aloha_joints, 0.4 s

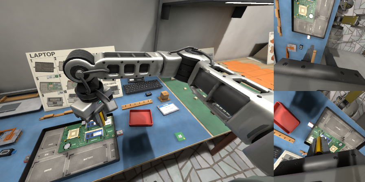R joints 90 10 -84 101 -89 96 -136, 361 33 116, 0 0 -100, -73 68 0, 16. L joints 125 79 -101 133 -68 103 -34, 289 289 195, 0 0 -100, -100 -1 0, 37. Torso joints 300. Base. Head -17 39. Camera 122 -25 422, 74 -23 -63, -29 -96 0
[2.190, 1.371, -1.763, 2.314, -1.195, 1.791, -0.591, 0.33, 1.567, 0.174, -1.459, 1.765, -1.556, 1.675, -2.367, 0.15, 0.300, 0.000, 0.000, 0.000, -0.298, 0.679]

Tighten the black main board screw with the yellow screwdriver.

[2.189, 1.370, -1.763, 2.313, -1.196, 1.791, -0.592, 0.33, 1.555, 0.174, -1.473, 1.766, -1.571, 1.664, -2.041, 0.00, 0.300, 0.000, 0.000, 0.000, -0.297, 0.679]
